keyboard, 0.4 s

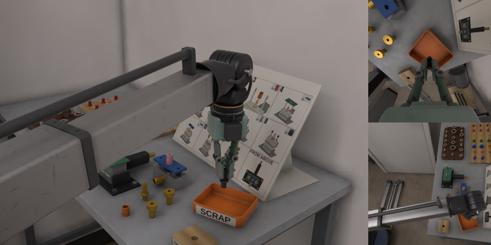R 91 421 765, 0 100 0, 97 0 23, 10. Camera 522, 0 37 93, 100 -1 0

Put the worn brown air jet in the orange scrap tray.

> f10 s1 x10
